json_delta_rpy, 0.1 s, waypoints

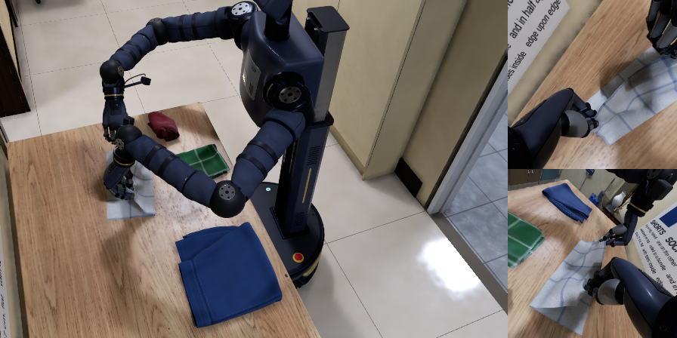R 533 -22 900, 5 7 -100, 9 99 7, 0, tips 12 48 123, 22 50 126, 3 48 126, -12 47 122, -28 49 109. L 545 177 898, -36 7 -93, -92 17 36, 0, tips 14 -44 124, 23 -51 126, 3 -48 126, -12 -47 122, -28 -49 109. Base. Camera 552 1165 2046, -25 -62 -74, -95 31 6

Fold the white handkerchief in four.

{"right": {"position": {"x": -2.0, "y": -2.1, "z": 0.6}, "rotation": {"roll": -0.2, "pitch": 2.0, "yaw": -0.7}, "thumb": {"thumb_x": 3.7, "thumb_y": 10.9, "thumb_z": -4.2}, "index": {"index_x": -1.9, "index_y": -10.0, "index_z": -4.2}, "middle": {"middle_x": 1.5, "middle_y": -6.3, "middle_z": -2.9}, "ring": {"ring_x": 0.0, "ring_y": 0.7, "ring_z": 0.0}, "little": {"little_x": 0.1, "little_y": 0.3, "little_z": 0.0}}, "left": {"position": {"x": 1.7, "y": -0.5, "z": -3.6}, "rotation": {"roll": -0.1, "pitch": -0.1, "yaw": 0.1}, "thumb": {"thumb_x": 5.2, "thumb_y": -30.5, "thumb_z": -17.1}, "index": {"index_x": -3.9, "index_y": 20.9, "index_z": -10.3}, "middle": {"middle_x": 1.5, "middle_y": 9.9, "middle_z": -5.6}, "ring": {"ring_x": 0.0, "ring_y": 0.1, "ring_z": 0.0}, "little": {"little_x": 0.0, "little_y": -0.5, "little_z": 0.0}}}
